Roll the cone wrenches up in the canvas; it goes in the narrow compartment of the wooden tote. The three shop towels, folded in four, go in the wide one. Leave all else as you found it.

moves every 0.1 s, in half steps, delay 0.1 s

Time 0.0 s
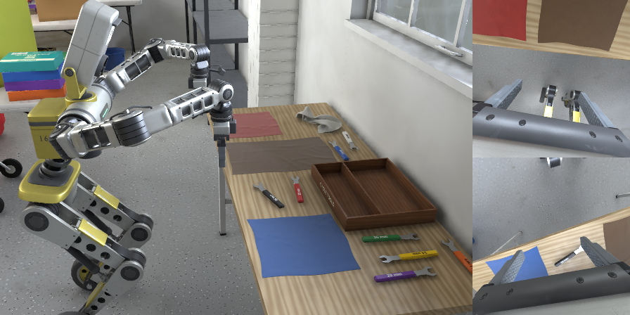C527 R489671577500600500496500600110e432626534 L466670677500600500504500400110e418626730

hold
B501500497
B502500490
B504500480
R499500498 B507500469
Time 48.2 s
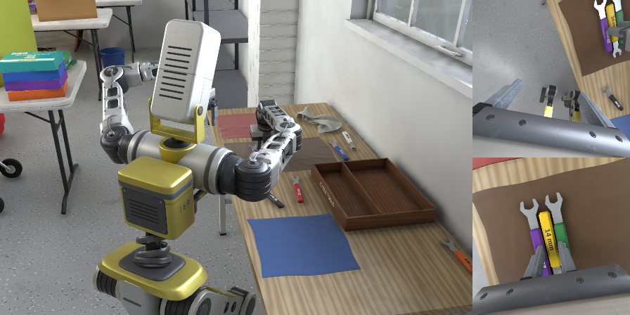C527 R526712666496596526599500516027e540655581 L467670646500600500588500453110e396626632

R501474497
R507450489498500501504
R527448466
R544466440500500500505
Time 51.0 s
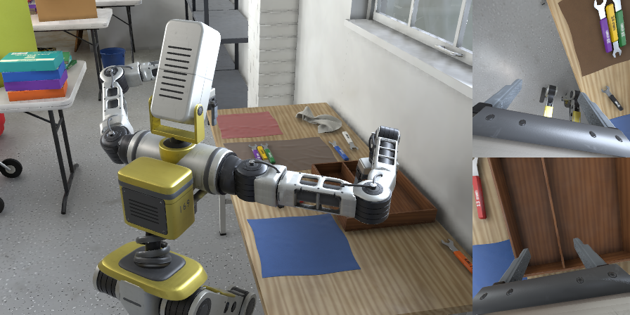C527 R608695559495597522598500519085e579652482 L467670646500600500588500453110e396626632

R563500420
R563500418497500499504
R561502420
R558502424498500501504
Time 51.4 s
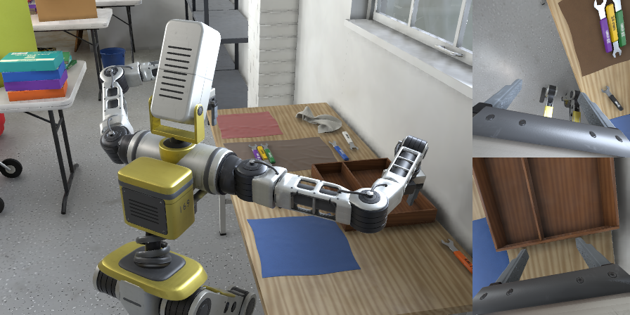C527 R621695541496598522598500519093e576653476 L467670646500600500588500453110e396626632

R555504427
R552506430499500498503e496508495 Le500500500
R547508435
R543510443499500498503
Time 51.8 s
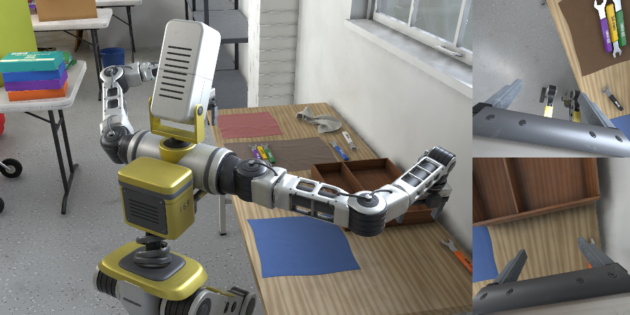C527 R632696526497598522598499519100e575654474 L467670646500600500588500453110e396626632

R536514447
R533516450
R531516453
R530516455498500501505
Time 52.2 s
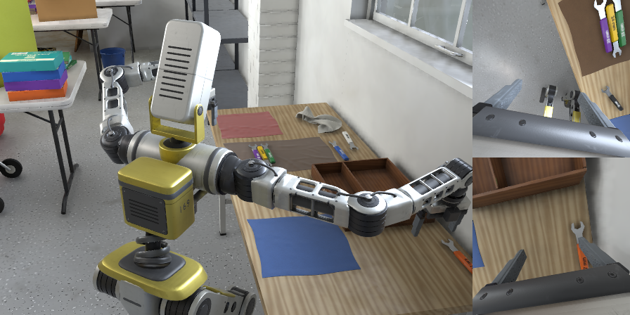C527 R639699515497598521598499519103e575654475 L467670646500600500588500453110e396626632

R530516455
R530516455
R530518453
R529516458
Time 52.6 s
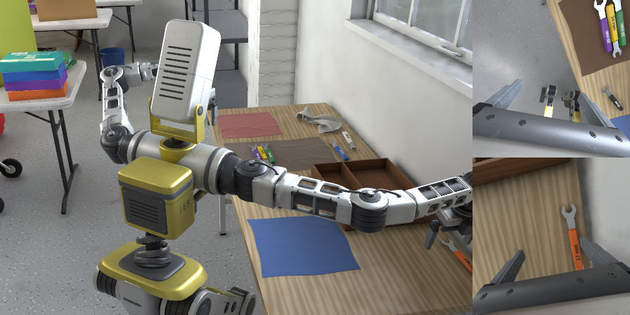C527 R646703505496598521598500519108e577653479 L467670646500600500588500453110e396626632

R517510474
R506504492
hold
hold
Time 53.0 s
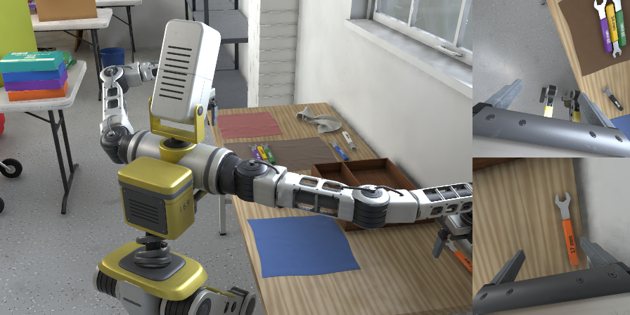C527 R648704502496598521598500519108e579653481 L467670646500600500588500453110e396626632

R505520503
R509540503
R508544506
R505536503
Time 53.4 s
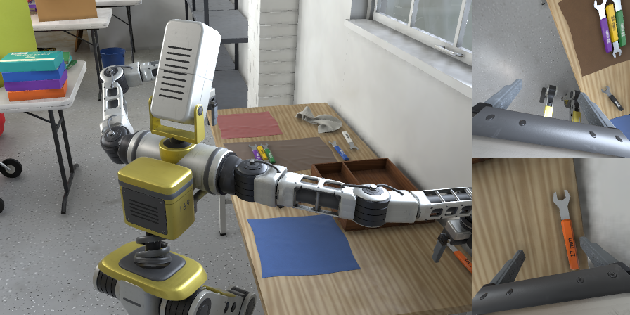C527 R649711503496598521598500519108e580654483 L467670646500600500588500453110e396626632

R503528501
R500522500500502500500
hold
hold
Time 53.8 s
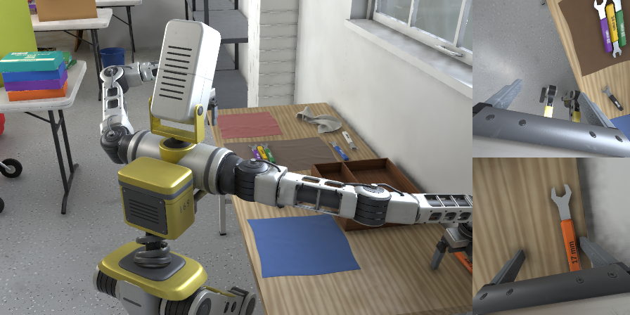C527 R649715503496598521598500518108e580654484 L467670646500600500588500453110e396626632

R502500499
R502500499500500500490
hold
hold
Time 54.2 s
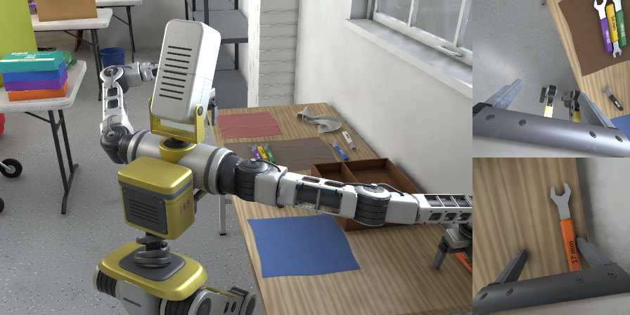C527 R650715503496598521598500518098e580654485 L467670646500600500588500453110e396626632

hold
R500500500500500500488
hold
hold
hold
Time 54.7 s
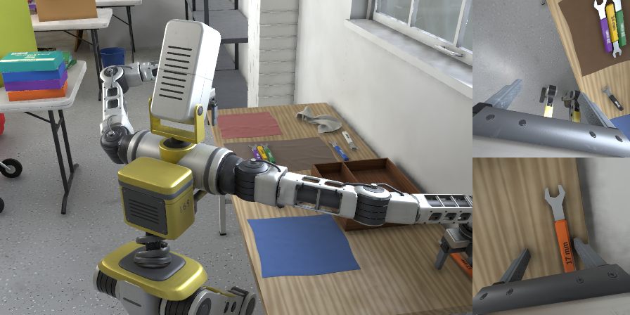C527 R650715503496598521598500518086e580654485 L467670646500600500588500453110e396626632

R500500500500500500488
hold
hold
hold
R500500500500500500488
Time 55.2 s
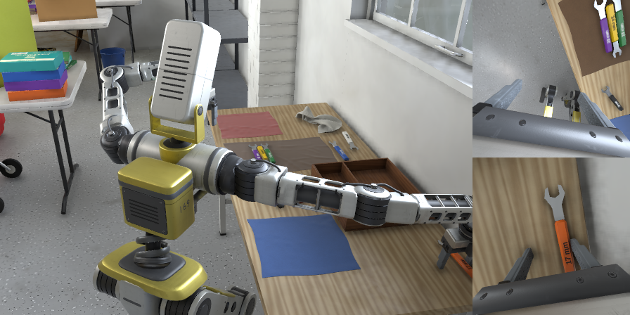C527 R650715503496598521598500518074e580654485 L467670646500600500588500453110e396626632

hold
hold
hold
R500500500500500500488
hold
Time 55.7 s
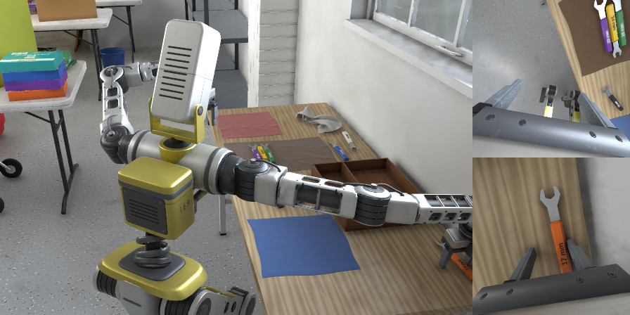C527 R650715503496598521598500518050e580654485 L467670646500600500588500453110e396626632

hold
hold
R500500500500500500488
hold
hold
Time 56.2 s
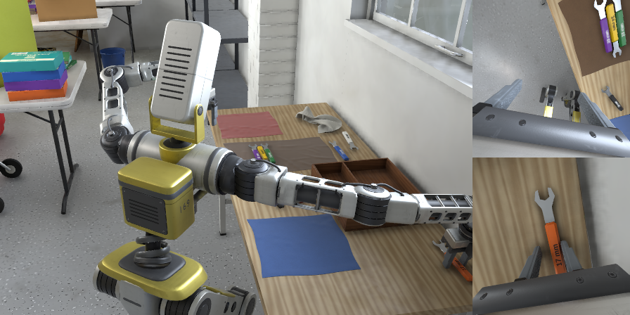C527 R650715503496598521598500518038e580654485 L467670646500600500588500453110e396626632

hold
R500500500500500500488
hold
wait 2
R500500500500500500474
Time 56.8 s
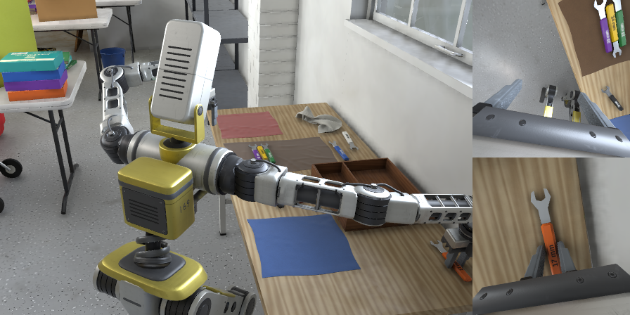C527 R650715503496598521598500518026e580654485 L467670646500600500588500453110e396626632

hold
hold
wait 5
R485472500
R472442498
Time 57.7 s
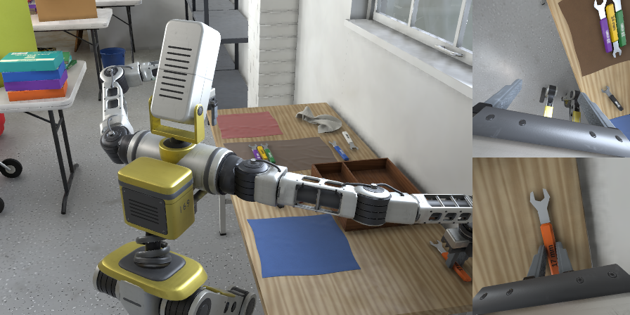C527 R649715503496598520598500518020e579654482 L467670646500600500588500453110e396626632

R467426494
R467430495
R464438507
R458450521e483510472 Le500500500
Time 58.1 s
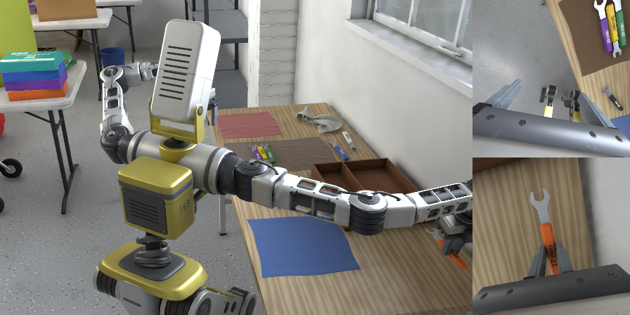C527 R642700502497598520598499518020e574653472 L467670646500600500588500453110e397626632

R453468544
R448482562
R445494573
R443498580
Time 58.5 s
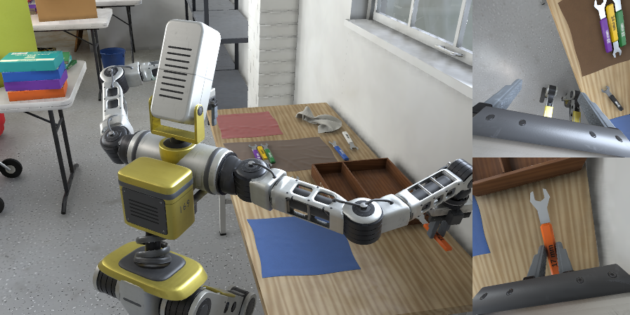C527 R632694512497598520598499518020e571655468 L467670646500600500588500453110e397626632

R441500581
R442500583
R442500583
R442500583
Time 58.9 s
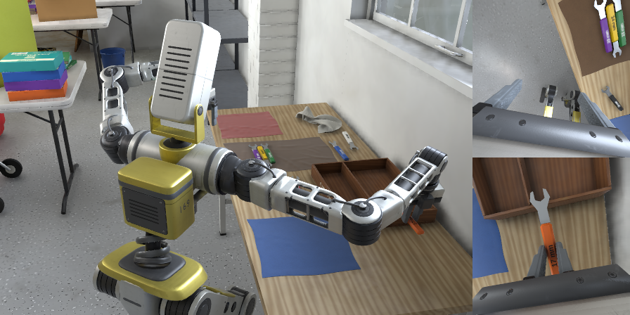C527 R620694530497598520598500518020e572654469 L467670646500600500588500453110e397626632

R442500583
R442500583
R441500581
R443498580
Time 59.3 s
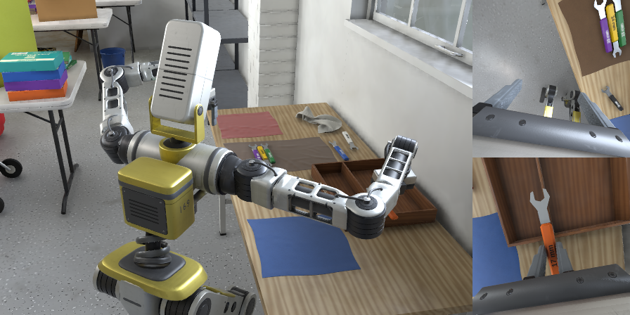C527 R607694547497598520598500518020e576653475 L467670646500600500588500453110e397626632

R444500582
R442500583
R442500583
R441500581e521486562 Le500500500
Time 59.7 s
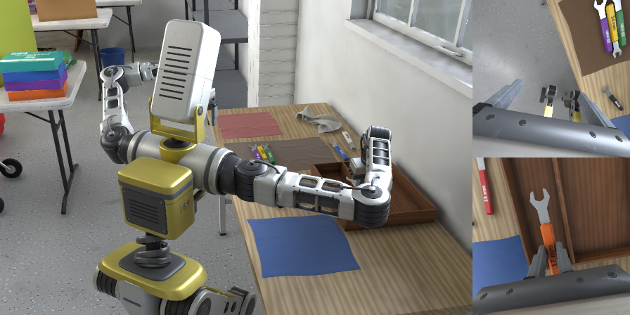C527 R595694565496598520598500518020e581652486 L467670646500600500588500453110e397626632

R443500580
R444496582
R442500583
R442500583
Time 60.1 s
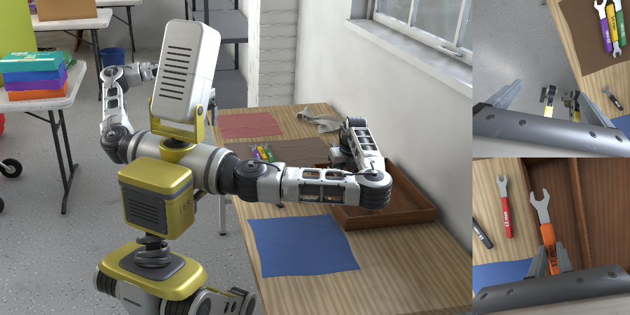C527 R582694583496598520598500518020e585649502 L467670646500600500588500453110e396626632

R441500581
R443500580500502500500
R443502580
R443502580
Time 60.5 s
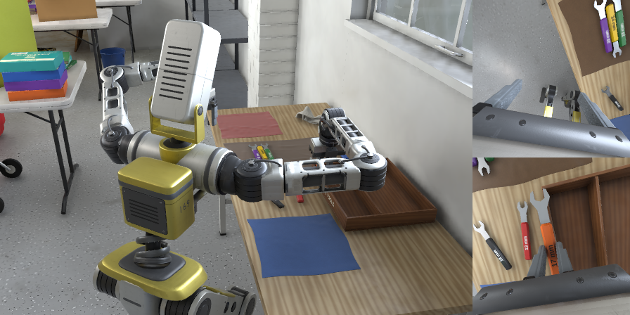C527 R570694600497598520599500517020e585647521 L467670646500600500588500453110e397626632

R443504578
R444506576e477492582
R443508574e472490580
R445508573
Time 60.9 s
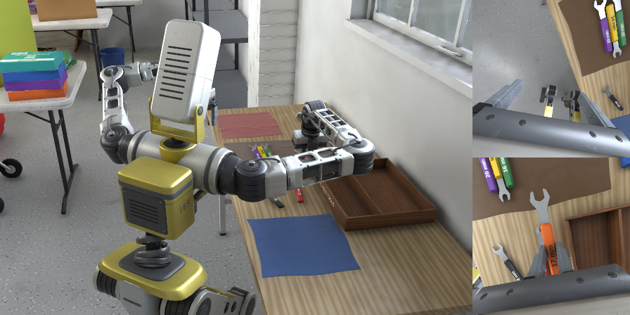C527 R558695617497598520599500517020e580646539 L467670646500600500588500453110e397626632

R445510571
R444512570
R444512570
R446514569
